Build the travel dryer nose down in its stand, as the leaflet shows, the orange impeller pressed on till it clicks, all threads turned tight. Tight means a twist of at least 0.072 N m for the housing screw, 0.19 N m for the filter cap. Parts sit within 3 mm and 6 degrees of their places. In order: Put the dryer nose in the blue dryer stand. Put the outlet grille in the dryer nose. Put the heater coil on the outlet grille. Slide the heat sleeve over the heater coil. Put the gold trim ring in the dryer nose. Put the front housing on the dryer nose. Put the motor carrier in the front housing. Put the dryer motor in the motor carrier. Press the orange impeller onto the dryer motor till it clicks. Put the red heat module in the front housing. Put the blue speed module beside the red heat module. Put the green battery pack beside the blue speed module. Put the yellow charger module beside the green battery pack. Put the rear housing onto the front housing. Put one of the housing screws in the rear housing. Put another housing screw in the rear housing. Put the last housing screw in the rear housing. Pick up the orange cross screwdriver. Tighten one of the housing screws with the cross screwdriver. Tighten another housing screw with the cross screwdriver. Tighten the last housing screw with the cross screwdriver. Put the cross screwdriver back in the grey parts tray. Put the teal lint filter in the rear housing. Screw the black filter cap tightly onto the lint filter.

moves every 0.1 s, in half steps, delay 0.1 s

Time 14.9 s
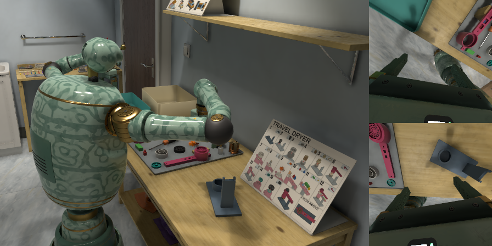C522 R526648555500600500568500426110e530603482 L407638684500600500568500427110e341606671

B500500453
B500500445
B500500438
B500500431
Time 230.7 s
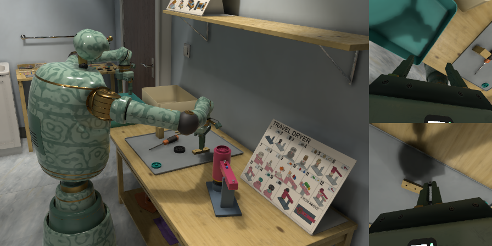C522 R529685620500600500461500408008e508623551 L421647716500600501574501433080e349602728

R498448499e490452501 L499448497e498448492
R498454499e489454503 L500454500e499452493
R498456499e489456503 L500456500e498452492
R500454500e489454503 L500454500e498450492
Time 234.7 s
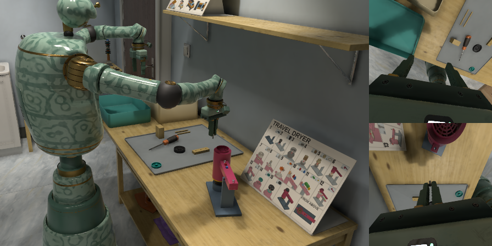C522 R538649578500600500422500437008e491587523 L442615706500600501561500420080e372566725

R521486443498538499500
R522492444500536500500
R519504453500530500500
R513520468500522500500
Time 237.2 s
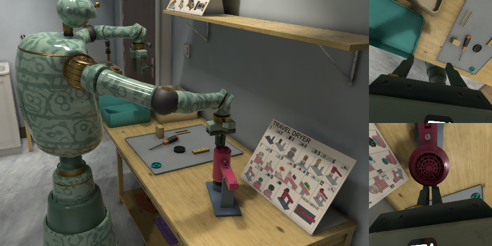C522 R544659561501600500404501470008e488591515 L442615706500600501561500420080e372566725

R498486499 L532554459500496500500
R501466498 L540566449500494500500
R501450498 L543572444500494500500
R497442498500498500500 L544576442500494500500
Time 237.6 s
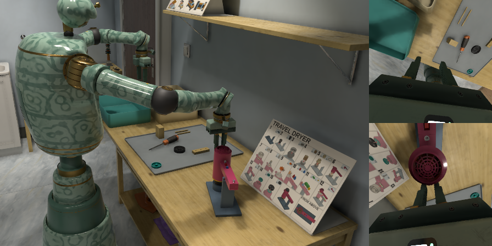C522 R543656561502600500404501470019e488589515 L449625698500600501563501422048e380570723

R482452495500490500500 L547578441
R466470488500480500500 L547578441499494497500
R452486484502470501500 L545578440499494497500
R441496478501462503500 L544578442501494498500
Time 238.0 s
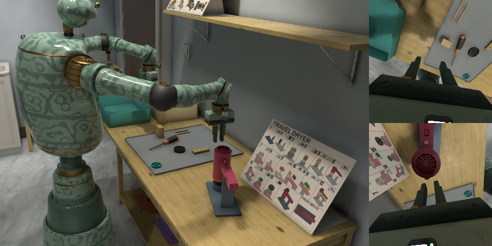C522 R539647559502600500408502461019e486585507 L459644684499600500566501425048e397580717

R437502478499460502500 L544578442500496500500
R437504478499460502500 L546580443500496500500
R437506478499460502500 L546580443499494497500
R438506476499458502500 L546580443499494497500
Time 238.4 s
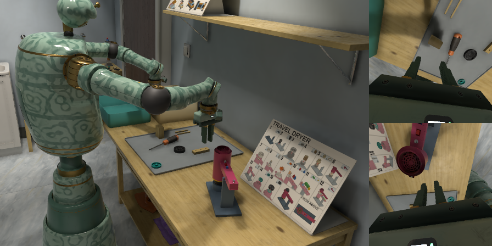C522 R526647555501600501422501437019e480585497 L469660672499600500568501427048e410590707

R437508478501458503500 L545580445501494498500
R437508478501460503500 L544580447501494498500
R437510478499460502500 L541580447
R440510480499462502500 L538578453499496497500
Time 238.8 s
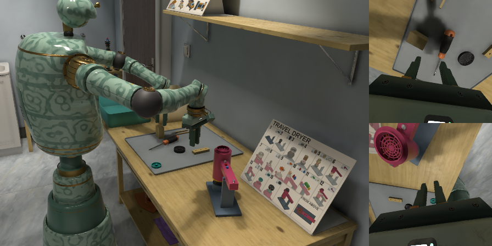C522 R515648551501600501441501419019e475584491 L477675662499600500571501430048e417598697

R452508484499470502500 L530564464
R466504488501478503500 L520546477501498498500
R481502494 L510524490
L502508497
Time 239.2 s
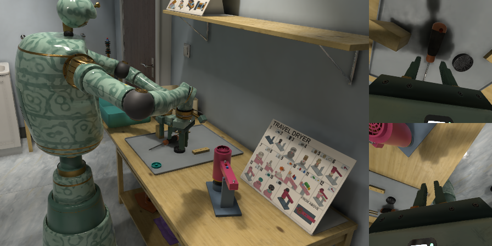C522 R504650547500600501462501408019e470583484 L483689653499600500573501431048e423607683

R500500500500500500500
hold
hold
L498514503500504500500
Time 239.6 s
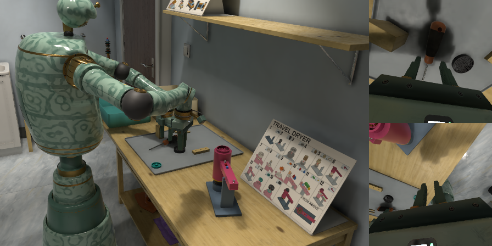C522 R504650547500600501462501407019e470583484 L483690653500600500573500431048e423607683

L497530505500506500500
L495538504
L497534501
L498522499
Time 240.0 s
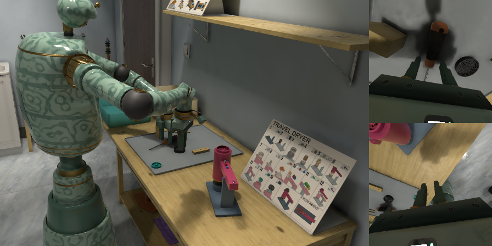C522 R504650547499600501462501407019e470583484 L483696654500600500571500430048e422611681

hold
hold
L499498502500502500460
L499498502500502500460
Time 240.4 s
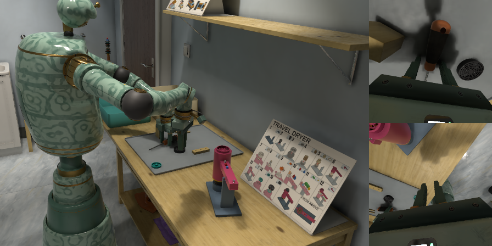C522 R504650547499600501462501407019e470583484 L483698654500600500571500429048e422612680

L500498500500500500461
hold
hold
hold
R495492504499492497500 L497482496502508497500
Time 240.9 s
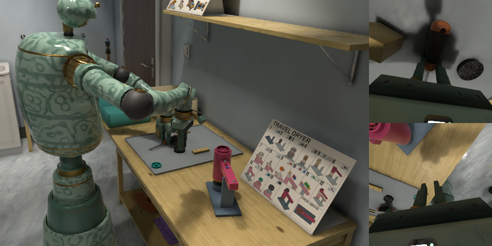C522 R504650547499600501462501407019e470583484 L483698654500600500571500429026e422612680

R493486512498484495500 L494464490504516493500
R490478517496474491500 L493448484508526491500
R488474521497466489537 L490440481508532491500
R489470524497464489500 L491438479509536489500
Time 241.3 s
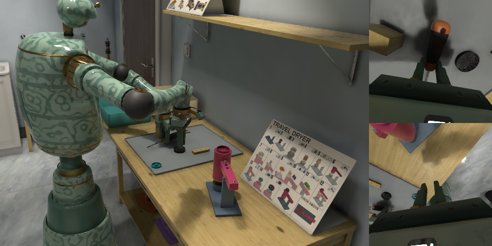C522 R503647550504600499475500403019e471583485 L482690652505600504560500420026e422607686

R488468525498464487500 L490440476507538488500
R487468527500462488500 L490442476507538488500
R487470527500462488500 L492440477505536487500
R488470525500464488500 L491442475505536487500e497466521
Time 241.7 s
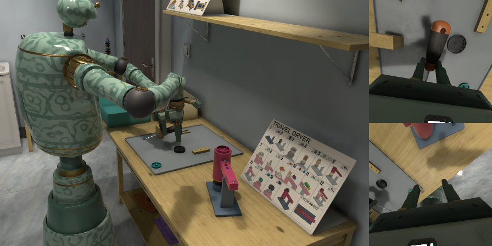C522 R501641554512599500499500400056e471582486 L480679648515599506539500408026e421602691

R487470527502464488500 L491444475504536484500e498466520
R487470527504464489500 L491444475503536486500e493472521
R487470527504462489500 L491442475502538485500e490476522
R487468527504462489500 L492442473500538484500
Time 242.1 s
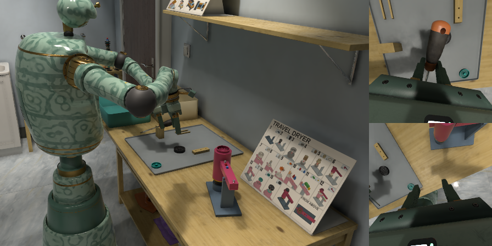C522 R498634561520598507529501404056e472581487 L479665642528596503511500401026e419594697

R486468529504462489500 L491444475500536484500
R486470529506464490500 L491444472499536486500
R486470529506464490500 L491442472497536485500
R486470529508464491500 L491444472496538486500
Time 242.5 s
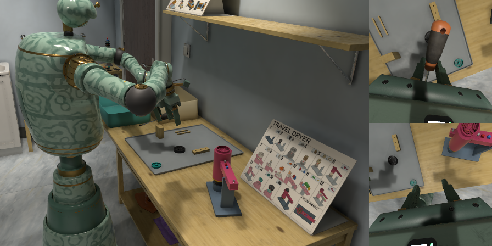C522 R496628567525595516554500416056e472581486 L477654636538592494483500401026e417590701

R485468531508464491500 L491444472494538485500
R484470528508464491500 L489444471494536485500
R483470530509462492500 L489444471494536485500
R483470530510462494500 L487444470493536487500
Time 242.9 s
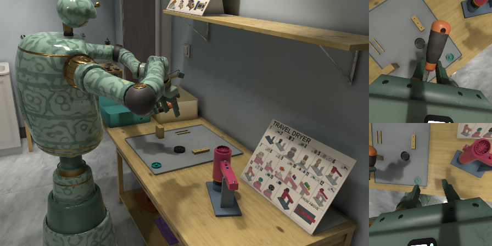C522 R493622572526593527572500430056e472580486 L475643631544588481461500408026e414588704

R483468530510462494500 L488442468492536486500
R483468530510464494500 L487444470489536487500
R483468530510464494500 L487444470488538489500
R482468529512464495500e500492500 L486442472488538489500
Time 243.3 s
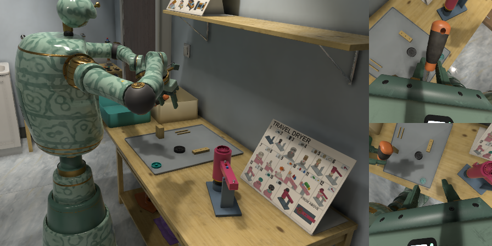C522 R490616578521589539588500452056e472579486 L472632625545582465438500422026e411585707

R482470529512462495500e500492500 L484444471488536489500
R482468529513462498500 L484446471488536489500
R479468529513464498500 L486446472489534491500
R480470528513464498500 L488458477490528494500
